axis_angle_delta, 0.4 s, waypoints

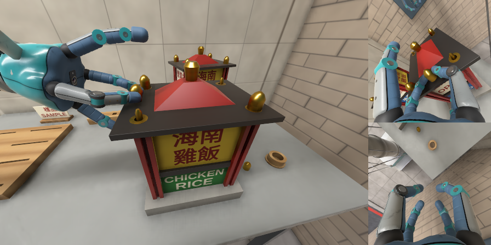R 271 -397 321, 0 0 -100, 8 -100 0, 37, tips 0 -25 123, 25 0 124, 0 25 123, -25 0 123. L 351 38 238, 3 -95 -30, -100 -4 2, 12, tips 0 14 122, 75 0 122, 0 -12 123, -78 0 121. Base. Head -8 35. Camera 164 -12 309, 81 -11 -57, -14 -99 0

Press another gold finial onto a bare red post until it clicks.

right position: 0.0 0.0 0.0; gripper: 3.7; thumb: 0.0 -0.1 0.0; index: 0.1 0.0 0.0; middle: 0.0 0.0 0.0; ring: 0.0 0.0 0.0
left position: 0.0 0.0 0.0; rotation: 0.81 0.58 0.11 0.1; gripper: 0.0; thumb: 0.0 0.1 0.0; index: 0.0 0.0 0.0; middle: 0.0 0.1 0.0; ring: 0.0 0.0 0.0
head: 0.1 0.0
